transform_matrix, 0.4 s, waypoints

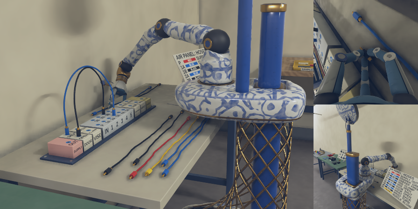R 587 -88 15, 4 69 -73, -4 -73 -69, 13, tips 0 -14 147, 14 4 146, -14 5 146. Base. Camera -128 1542 530, 27 -92 -27, -96 -28 -3
matrix: 0.998 -0.040 0.038 0.587 -0.055 -0.725 0.686 -0.088 0.000 -0.687 -0.726 0.015; gripper: 0.013; thumb: 0.000 -0.014 0.147; index: 0.014 0.004 0.146; middle: -0.014 0.005 0.146
base: 0.000 0.000 0.000

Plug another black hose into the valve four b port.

matrix: 0.999 -0.041 0.036 0.586 -0.055 -0.725 0.687 -0.087 -0.002 -0.687 -0.726 0.012; gripper: 0.008; thumb: 0.000 0.007 0.133; index: -0.014 -0.008 0.127; middle: 0.013 -0.008 0.126
